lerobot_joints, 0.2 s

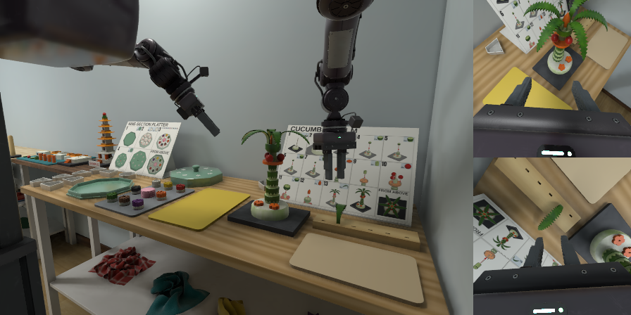R joints 74 54 -98 62 -72 -2 57, 497 -457 919, -9 -7 -99, -66 75 1, 30. L joints 73 24 -95 113 -42 -32 -83, 404 -127 1044, 30 -57 -76, -89 -45 0, 70. Torso joints 870. Base. Camera -249 -471 1095, 91 38 -18, 39 -92 0
{"right_j1.pos": 74.0, "right_j2.pos": 53.8, "right_j3.pos": -98.2, "right_j4.pos": 61.6, "right_j5.pos": -72.4, "right_j6.pos": -1.9, "right_j7.pos": 57.2, "right_grip.pos": 27, "left_j1.pos": 72.6, "left_j2.pos": 24.1, "left_j3.pos": -94.8, "left_j4.pos": 113.3, "left_j5.pos": -42.5, "left_j6.pos": -31.6, "left_j7.pos": -83.3, "left_grip.pos": 64, "t1.pos": 870.4, "forward.pos": 0.0, "left.pos": 0.0, "turn_left.pos": 0.0}

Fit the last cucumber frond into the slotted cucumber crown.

{"right_j1.pos": 70.1, "right_j2.pos": 56.4, "right_j3.pos": -96.6, "right_j4.pos": 62.5, "right_j5.pos": -71.1, "right_j6.pos": -0.6, "right_j7.pos": 77.3, "right_grip.pos": 27, "left_j1.pos": 72.7, "left_j2.pos": 24.1, "left_j3.pos": -94.7, "left_j4.pos": 113.3, "left_j5.pos": -42.5, "left_j6.pos": -31.6, "left_j7.pos": -83.3, "left_grip.pos": 64, "t1.pos": 870.1, "forward.pos": 0.1, "left.pos": 0.0, "turn_left.pos": 0.0}
